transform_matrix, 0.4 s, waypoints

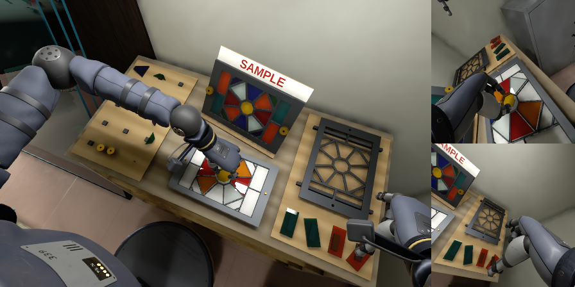R 460 -403 249, 0 0 -100, 100 0 0, 72, tips 15 -12 123, 15 106 124, 6 44 74, -10 40 66, -21 39 60. L 445 -88 60, -5 0 -100, -16 99 0, 13, tips 15 -29 124, 15 -69 125, 7 -45 63, -10 -42 56, -22 -42 51. Base. Camera 270 -194 708, 34 25 -91, 54 -84 -3
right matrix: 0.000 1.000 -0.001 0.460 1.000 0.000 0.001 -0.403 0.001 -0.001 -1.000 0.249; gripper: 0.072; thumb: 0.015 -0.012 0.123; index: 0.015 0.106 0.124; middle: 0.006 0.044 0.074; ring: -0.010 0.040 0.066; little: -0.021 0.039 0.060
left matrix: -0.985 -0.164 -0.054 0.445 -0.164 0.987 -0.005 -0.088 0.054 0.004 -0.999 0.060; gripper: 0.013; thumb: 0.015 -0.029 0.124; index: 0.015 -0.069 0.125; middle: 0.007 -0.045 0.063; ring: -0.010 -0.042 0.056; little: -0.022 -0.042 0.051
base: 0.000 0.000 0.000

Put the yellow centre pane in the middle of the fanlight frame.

right matrix: 0.000 1.000 0.000 0.460 1.000 0.000 0.000 -0.402 0.000 0.000 -1.000 0.249; index: 0.016 0.106 0.124; ring: -0.010 0.041 0.066
left matrix: -0.986 -0.157 -0.052 0.447 -0.156 0.988 -0.005 -0.087 0.052 0.003 -0.999 0.048; gripper: 0.000; thumb: 0.016 -0.040 0.121; index: 0.016 -0.059 0.123; ring: -0.011 -0.042 0.056
